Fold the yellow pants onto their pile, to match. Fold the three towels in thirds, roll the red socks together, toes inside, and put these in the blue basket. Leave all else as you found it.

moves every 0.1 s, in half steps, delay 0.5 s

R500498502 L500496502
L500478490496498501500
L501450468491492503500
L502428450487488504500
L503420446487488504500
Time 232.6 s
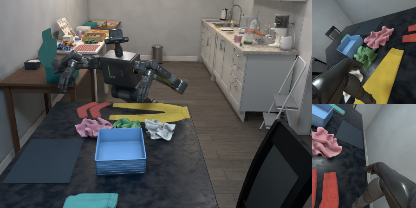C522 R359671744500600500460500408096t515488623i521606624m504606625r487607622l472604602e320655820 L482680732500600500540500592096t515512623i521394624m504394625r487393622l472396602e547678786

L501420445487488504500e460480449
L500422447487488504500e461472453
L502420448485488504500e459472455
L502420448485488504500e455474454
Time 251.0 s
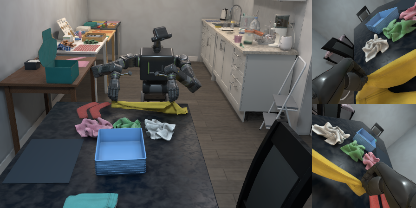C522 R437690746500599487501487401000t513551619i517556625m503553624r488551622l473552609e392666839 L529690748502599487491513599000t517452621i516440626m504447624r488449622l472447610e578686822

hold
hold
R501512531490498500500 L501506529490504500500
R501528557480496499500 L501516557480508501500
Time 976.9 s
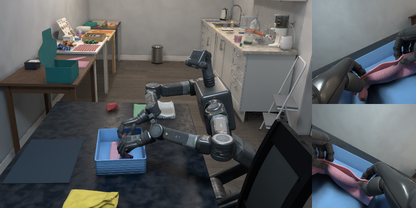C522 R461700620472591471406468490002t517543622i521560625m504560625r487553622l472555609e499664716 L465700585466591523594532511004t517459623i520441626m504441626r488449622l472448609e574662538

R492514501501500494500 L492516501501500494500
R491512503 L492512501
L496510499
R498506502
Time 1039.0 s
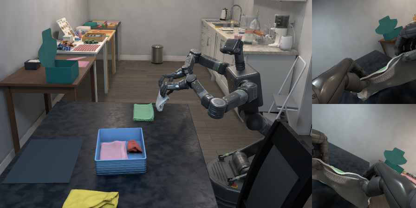C522 R516676774456585473411454499002t517543622i521561626m504558626r487553621l472554610e581638864 L517676737454586524588547502003t516466626i524449626m504447626r488454621l472451609e592665654

R504466460 L506464462
R502484486 L504484487
R501496504498500502500
hold
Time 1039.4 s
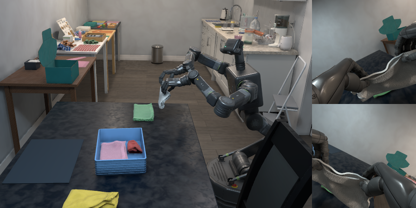C522 R517665760456586472411454497002t517543622i521561626m504558626r487553621l472554610e578631852 L518665723455586524589545503003t516466626i524449626m504447626r488454621l472451609e600660647

hold
hold
B501500500
L502498502 B506502500
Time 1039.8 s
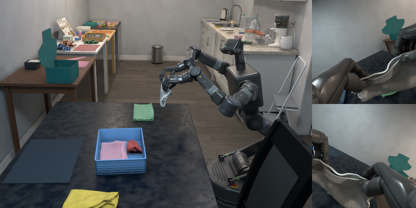C522 R517658751458586472411455496002t517543622i521561626m504558626r487553621l472554610e576627844 L519659714455586524589545504003t516466626i524449626m504447626r488454621l472451609e605657643

B516504500
B528508500
B539511500
B547513499
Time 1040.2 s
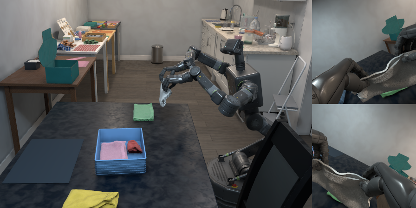C522 R517658752457586472411454496002t517543622i521561626m504558626r487553621l472554610e576627845 L519658715455586524589545504003t516466626i524449626m504447626r488454621l472451609e605657643

B554514499
B557515499
B558516500
B557516500
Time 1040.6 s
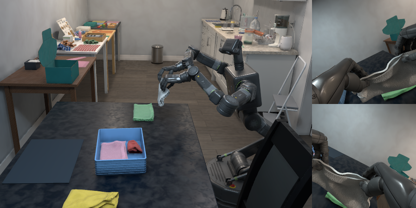C522 R512658750457586472411454496002t517543622i521561626m504558626r487553621l472554610e570628843 L514658713455586523589545504003t516466626i524449626m504447626r488454621l472451609e599657642

B552515500
B545512499
R508494503500500500500 B537510499
B527507500
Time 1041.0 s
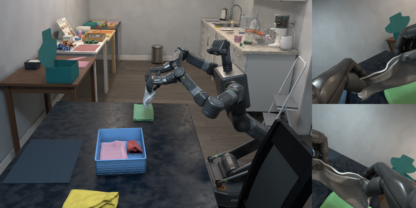C522 R490659744457586472411455496002t517543622i521561626m504558626r487553621l472554610e550628837 L492659707456586524589545504003t516466626i524449626m504447626r488454621l472451609e577657636

B515504500
B506503500
B502509500
B503519500
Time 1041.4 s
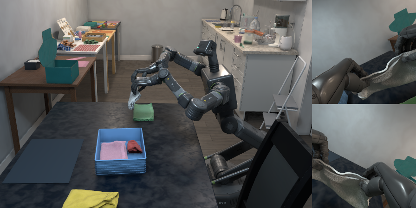C522 R468659737457586472411455496002t517543622i521561626m504558626r487553621l472554610e528627830 L470659700456586524589545504003t516466626i524449626m504447626r488454621l472451609e556657629

B505531500
B507542500
B509550500
B511556500
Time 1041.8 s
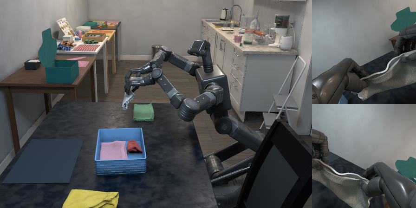C522 R460659735458586472411455496002t517543622i521561626m504558626r487553621l472554610e520627828 L462659699456586524589545504003t516466626i524449626m504447626r488454621l472451609e548657627

B512561500
B512564500
B512565500
B512564501
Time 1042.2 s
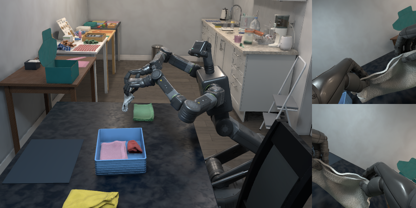C522 R459659725457586472411455497002t517543622i521561626m504558626r487553621l472554610e518628816 L461659688456586523589545504003t516466626i524449626m504447626r488454621l472451609e546657615

B511561501
B510555500
B509547500
B508539500
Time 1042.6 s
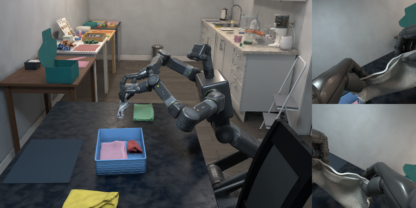C522 R455659699457586472411455497002t517543622i521561626m504558626r487553621l472554610e514627792 L457659663455586524589545504003t516466626i524449626m504447626r488454621l472451609e542657591

B506530500
B503519500
B501508500
hold
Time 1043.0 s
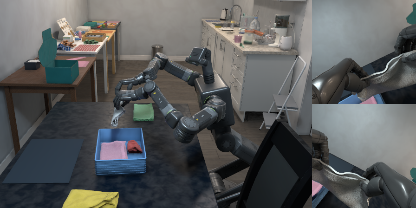C522 R450659673458586472411455496002t517543622i521561626m504558626r487553621l472554610e510627766 L452659636456586524589545504003t516466626i524449626m504447626r488454621l472451609e538657565

hold
hold
hold
hold
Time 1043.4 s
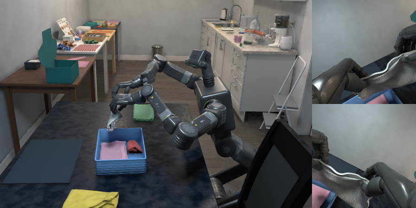C522 R448659660458586472411455496002t517543622i521561626m504558626r487553621l472554610e508627754 L450659623456586524589545504003t516466626i524449626m504447626r488454621l472451609e535657552

hold
hold
hold
R497500467500498500500 L498500465500498500500
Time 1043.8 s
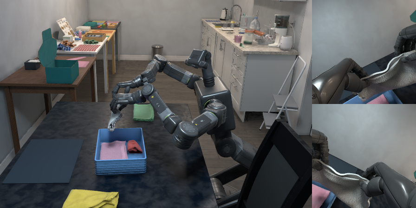C522 R448658661457586472411455497002t517543622i521561626m504558626r487553621l472554610e508627753 L450658624455586523589545504003t516466626i524449626m504447626r488454621l472451609e535657552

R491502430500496500500 L495502430
R489504405e480504412 L493504406500496500500
R487502405500496502500e486502409 L493502406500496500500
R488502411500496502500e490506411 L492502410500496502500
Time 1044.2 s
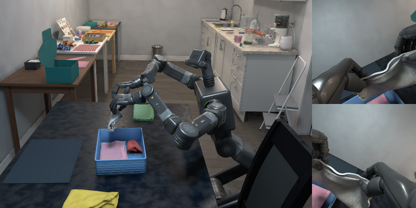C522 R448659660457586472411455496002t517543622i521561626m504558626r487553621l472554610e508627753 L450659623455586524589545504003t516466626i524449626m504447626r488454621l472451609e535657552

R487502417500496502500e493512416 L492500414500496502500
R487504415500496500500e494524412 L492504414500496500500
R488506413500496500500e494538410 L492504414500496500500
R491520430e496542426 L493520430
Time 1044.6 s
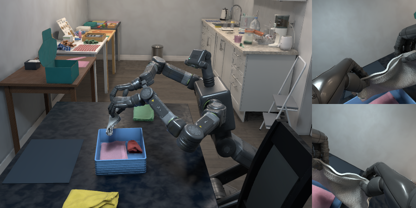C522 R446659649458586471411455495002t517543622i521561626m504558626r487553621l472554610e505628742 L449659612455586523589545505003t516466626i524449626m504447626r488454621l472451609e542658547

R493540454e496542451 L493540454
R485554479498500502500e490556474 L487556480
R479562495e488564486 L481562493
R474556500 L474554500
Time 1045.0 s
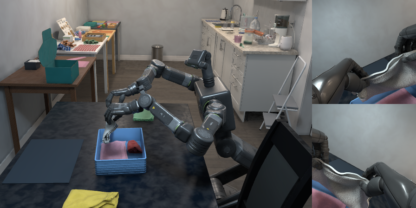C522 R443660630459586471411455492002t518543622i521561626m504558626r487553621l472554610e503630725 L447660594454586522589545508003t516466626i524449626m504447626r488454621l472451609e551659543

R472540499 L470540499
R470532499 L468532499
R470530499 L470532499
R482532499 L482532501
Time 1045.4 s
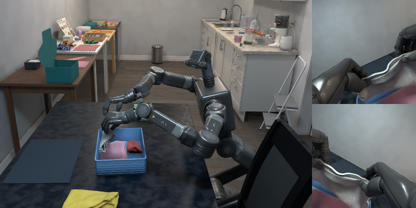C522 R441668619459586470411455491002t518543622i521561626m504558626r487553621l472554610e502639714 L445668582454586521589545509003t516466626i524449626m504447626r488454621l472451609e557660541

R494532501e497540493 L494530501
R502522502e498534498 L502520502
Re500520500
hold
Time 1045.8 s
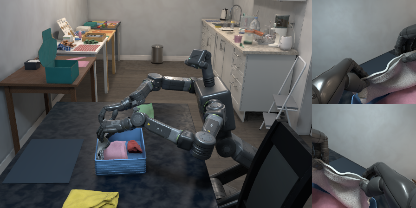C522 R435678619459586470411455491002t518543622i521561626m504558626r487553621l472554610e501647712 L439678582454586521589545509003t516466626i524449626m504447626r488454621l472451609e553663542

hold
hold
hold
hold
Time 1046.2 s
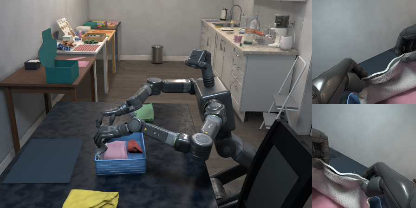C522 R432684618459586470411455491002t518543622i521561626m504558626r487553621l472554610e501654711 L436684581454586521589545509003t516466626i524449626m504447626r488454621l472451609e552665543

R518502503500500502500 L518500503500500502500
R534506505 L534506505
R543512507500500502500 L544510505500498502500
R543510507500500502500 L542512505500498502500
R541516507 L542514505500500502500
R542518505 L539518506
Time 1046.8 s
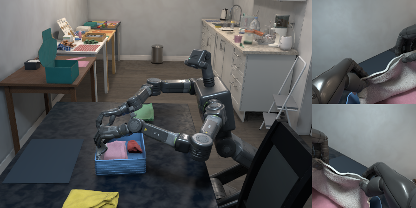C522 R432684618459586470411455491002t518543622i521561626m504558626r487553621l472554610e501654711 L436684582454586521589545509003t516466626i524449626m504447626r488454621l472451609e552665543

R540520504 L541518507
R539518506e499530506 L540518504
R538520506500500498500 L538520504500500498500
R536524506501500494500 L534522505501500494500
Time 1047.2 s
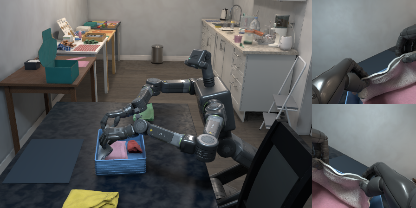C522 R439686619458585469412453491001t518543622i521561626m504558626r487553621l472554610e500655714 L443686582452585521588547510003t516466626i524449626m504447626r488454621l472451609e558665541

R532524503501500492500 L532526505499500492500
R530524505501500492500 L530524505499500492500
R528522504502500490500 L528524504500500490500
R522522504502500488500 L523522506502500488500
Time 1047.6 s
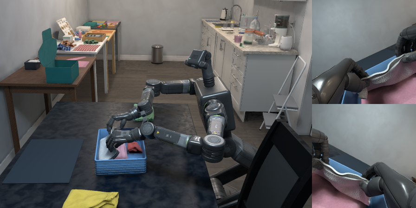C522 R447690620457585469412453491001t518543622i521561626m504558626r487553621l472554610e499659716 L451690583452585521588547509003t516466626i524449626m504447626r488454621l472451609e566664539

R520522503502500488500 L522522504502500486500
R518522503500500488500t500518492 L520520503502500488500
R516516503500500490500 L514516502500500490500
R512512504502500490500i499484494 L510512504499500492500
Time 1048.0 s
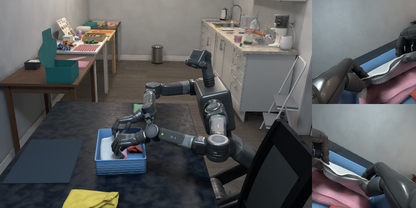C522 R453696620461587470410457491002t518543622i521561626m504558626r487553621l472554610e499663717 L457696583456587521590543510003t515466626i524450626m504447626r488454621l472451609e570663538

R510510504501500492500 L508510503501500492500
R508510503501500494500 L508510503501500492500
hold
R502500502500500498500 L504500503
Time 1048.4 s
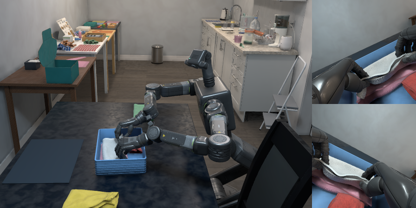C522 R458701621468590471407464491002t518543622i521561626m504558625r487553621l472554610e499665717 L461701584463590522593535510003t515466626i524450626m504447626r488454621l472451609e571663538

Rm501493497
hold
hold
R502496502500500488500t500513495i499486496m500494498e499490496 L502496500500500488500t503470488i496513494m501508496r500499500l500499500
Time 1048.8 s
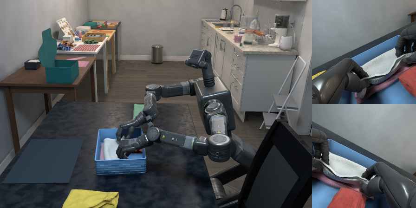C522 R460704621474592472405470490002t517543622i521561626m504558625r487553621l472554610e500667717 L463704584468592523595530510003t515466626i524450626m504447626r488454621l472451609e571663538

R502494502502500476500t499511496i499488496m500495498 L502494500502500476500t501479493i497507497m501505498r499496500l500497500
R502492502503500470500t499507498i499490497m500496498r500501500l500502500 L502494502503500470500t500495497i498493500m500496499r499489501l500490500
R504494501503498470500t498499500i499496498m500500499r500505500l500505500 L502494502503502468500t500496498i499495500m500498499r499491501l500493500e465498506
R504494501503498470500t498491501i500501499m500504499r501508500l500509500e502480488 L504494501503502468500t500501499i498492499m500493500r500489501l500492500
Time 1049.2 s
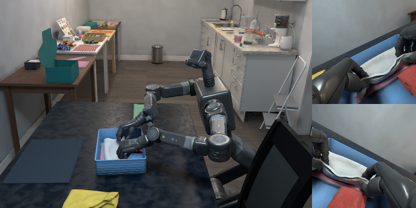C522 R460704621475593472405471490002t518543622i522561626m504558625r487553621l472554610e500667717 L463704584469592523595529510003t515466626i524450626m504447626r488454621l472451609e571663538

R504494503503500470500t498492501i500500499m500502500l500506500e502470486 L504492501503500468500t500499500i498497499m500497500r500496500
R504494503503500468500t498489501i500505500m500507500r500508500l500507500 L504496503503500468500t500505499i498492498m500492499r500492500l500494500
R504496503503500470500t499494501i500503500m500503500r500504500e503482482 L502496502503500470500t500502499i500497499m500496499r500497500
R506496503502500474500t500495500i500505500m500505500r500505500l501505500e503480484 L504496503502500474500t501507499i501494500m500492499r500493500l500493500
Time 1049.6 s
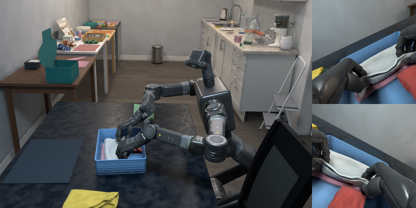C522 R460704621489596473401486490003t517541623i521560626m504557625r487553622l472555610e499665717 L464704584484596524598514511006t515465625i522445626m504444626r487448621l472445609e567664539

R508494503501500480500t500499500i500502500m500502500 L508496501501500480500t500504500i501498501m500497500r500496500
R510494504501500484500t500498500i500503500m500503500r500504500l500504500 L510494502501500484500t500505501i500497501m500497501r500495500l500494500
R510496502501500484500t500498500i500503500m500502500e504496487 L512494502501500484500t500504501i500497501m500498501r500496500l500495500
R510498502501500482500t500497500i500503500m500503500r500503500l500503500e505492485 L510496504501500482500i500497500
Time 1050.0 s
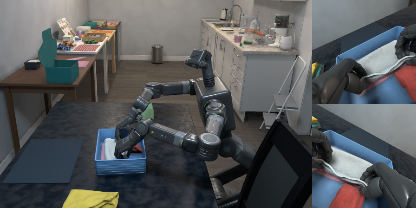C522 R461704621511596475401508489017t515531624i521562625m504563625r488563621l472564610e500661714 L465704584505596527599492510015t515467624i520438625m504438625r487439621l472438609e560663540

R510494504502500486500e504488487 L508494503500500486500r500498500
R508480503500500498500t500498500i500502500m500502500r500502500l500502500e501484496 L506480503500500498500t500501500i500498500m500499500r500498500l500499500
R506462503498500512500t500498500i500502500m500502500r500502500l500502500 L504462503500500512500t500502500m500499500l500498500
R504452503496500522500t500498500 L504452501499500520500m500499500
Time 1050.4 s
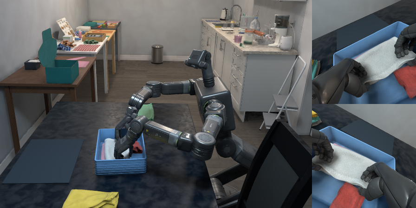C522 R463703622524594476403522490023t515528624i521566625m504566625r488567621l472569610e500658712 L467703584519594528597478510025t515473624i521434625m504433625r487433621l472432609e554663542

R502450502498500524500t500497500i500502500m500502500r500502500l500502500 L502450502496500524500i500499500m500498500r500499500
R498450502497500528500t500496500i500503500m500503500r500503500l500503500 L500448502495500530500t500503500i500497500m500497500r500497500l500497500
R498446502497500534500t500497500r500502500 L498446502497500534500t500501500i500498500m500498500r500498500l500499500
R500444502496500538500t500495500i500505500m500505500r500504500l500505500 L498444502498500538500t500505500i500495500m500495500r500495500l500495500
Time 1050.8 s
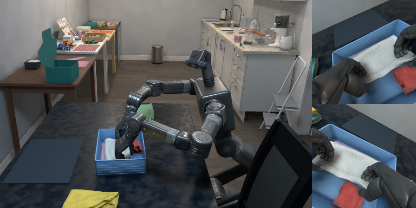C522 R465701622530593477405528490029t515525624i521569625m504569625r488570622l472571610e501656711 L468701585524593529595472510030t515475625i521431626m504431625r487430621l472429609e551663543

R500442502496500540500t500498500i500502500m500502500r500502500l500503500e504460511 L498442502498500540500t500502500i500499500m500499500r500499500l500499500
R498444502496500538500t500495500i500505500m500505500r500505500l500505500 L500442502496500540500t500506500i500494500m500494500r500494500l500494500
R498446502496500536500 L500446502496500536500
R500466502498500522500 L500466502498500522500
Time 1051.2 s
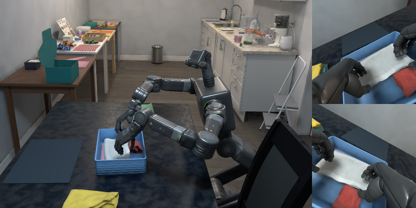C522 R464692622513596475401510489035t515522624i521572625m504572625r488573622l472574610e500650714 L467692584507596526599490510034t515478625i521429626m504428625r487428621l472426610e557661541

R500484502498500510500
hold
L502498502500500500500
hold
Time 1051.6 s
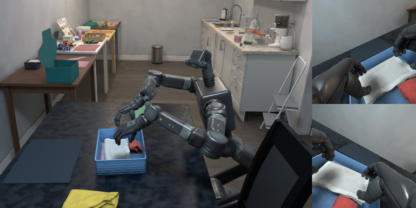C522 R462680621487595472402483489043t514518624i521576625m504576625r488577622l472579610e501643717 L466680584481595524598517510043t515482625i521424626m504424626r487424621l472422610e565660539

hold
hold
hold
R503498505
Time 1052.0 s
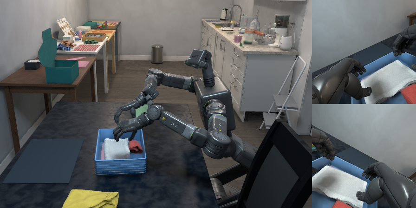C522 R461678621480594472403476489047t514516624i521578625m504578625r488578622l472580610e501641718 L465678584475594523597523510048t515484625i521422626m504421626r487421621l472419610e568659538

hold
hold
hold
R506498537500502502500 L506496537500502502500
R510498573499502504500l500501500e494496564 L508498574499502504500t500501500
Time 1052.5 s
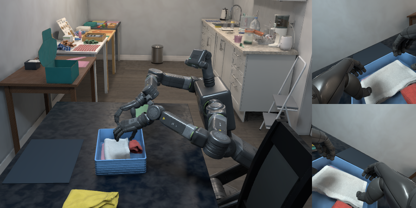C522 R462677621480594472403476490047t514516624i521578625m504578625r488578622l472580610e501641718 L465677584475594523597524510048t515484625i521422626m504421626r487421621l472419610e568659538

R513496597499502504500e496494586 L510498599
R513498597499502504500e500496585 L510498599499502504500
R513498593e505498582 L511496595499502504500
R514502591502502502500t501499500i500501500m500501500r500501500e509500584 L509500593499502504500i500499500l500499500
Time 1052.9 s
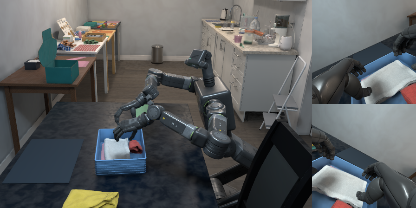C522 R462677622480594472403476490047t514516624i521578625m504578625r488578622l472580610e501641718 L465677584475594523597524510048t515484625i521422626m504421626r487421621l472419610e568659538

R511498593501502504500e514500585 L509498593499504504500e435502524
R513500593499504504500e518504586 L509498593499504504500
R513498595499504504500e524506589 L511498595499502504500
R513498595e529508584 L511498597499502504500t500501500m500499500r500499500
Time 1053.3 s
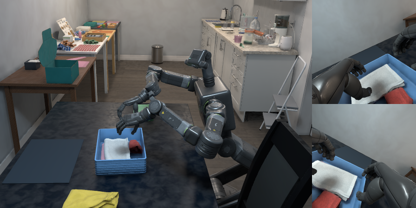C522 R464677640477593471404473492048t514515624i521578625m504578625r488578622l472581610e500640734 L467677603472593524596526508048t515485625i521422626m504421626r487421621l472419610e560660540

R511500595502502502500e535508587 L511500595499502504500
R513498593501502504500e540508588 L509498595501502504500
R514498591e547508587 L509500593501502504500
R514498591499502504500t500499500i500501500m500501500r500501500l500501500 L511500593499504504500l500499500
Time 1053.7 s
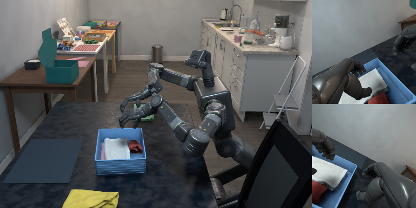C522 R466678658474592472405471493049t515515624i521579625m504579625r488579622l472581610e503640752 L468677621470592524595529507049t515485625i521421626m504421626r487421621l472419610e548661545

R511498593 L511498593
R513500593499502504500 L511498595499502504500
R513500593499504504500e571518574 L509500593499502504500
R514500591e578516571 L510500591499502504500t500501500i500499500m500499500r500499500
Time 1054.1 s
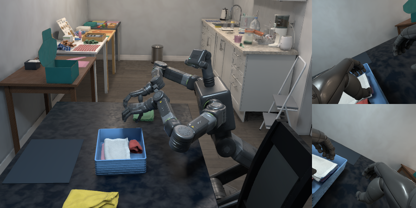C522 R468678677471592473405468495049t515515624i521579625m504579625r488579622l472581610e510642769 L470678640468592524595531506050t515485625i521421626m504421626r487420621l472419610e532662554

R514498591502502502500e584516568 L510498591499502504500
R513498593501502504500e589522561 L509498593501502504500
R512498591e592524556 L510498591501502504500
R513500585499502504500e590524545 L511500585499502504500
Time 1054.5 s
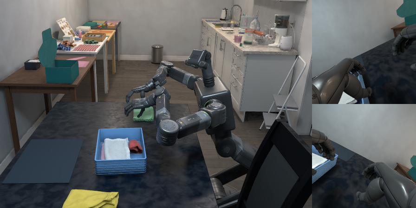C522 R470678696468591472406466496051t515514624i521580625m504580625r488580622l472582610e522645787 L471678659466591524594534504050t515486625i521421626m504420626r487420621l472418610e517662569

R507500554 L507500554
R505498521
hold
L501498494
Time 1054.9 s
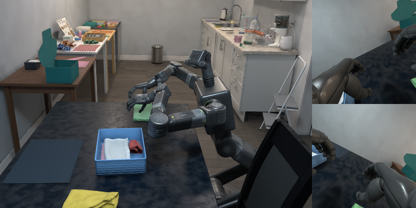C522 R472678715465590473407463498051t515514624i521580625m504580625r488580622l472582610e538649801 L473678678464590525593536502052t515486625i521420626m504420626r487420621l472418610e507662587

hold
hold
hold
R501498496 L501498496
